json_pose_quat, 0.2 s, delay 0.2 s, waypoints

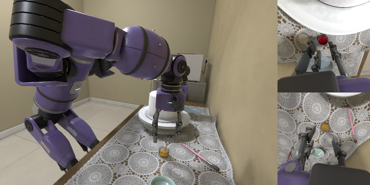R 619 -130 108, 0 0 -100, 98 22 0, 62. L 621 306 45, 0 0 -100, -100 -6 0, 34. Camera 685 -588 391, -35 90 -27, 93 37 3
{"right": {"position": [0.619, -0.130, 0.108], "rotation": [0.002, -0.625, -0.781, 0.001], "gripper": 0.062}, "left": {"position": [0.621, 0.306, 0.045], "rotation": [0.001, -0.726, 0.687, 0.001], "gripper": 0.034}}

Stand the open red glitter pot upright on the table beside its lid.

{"right": {"position": [0.618, -0.128, 0.096], "rotation": [0.001, -0.623, -0.782, 0.000]}, "left": {"position": [0.619, 0.306, 0.041], "rotation": [0.002, -0.726, 0.688, 0.000], "gripper": 0.062}}
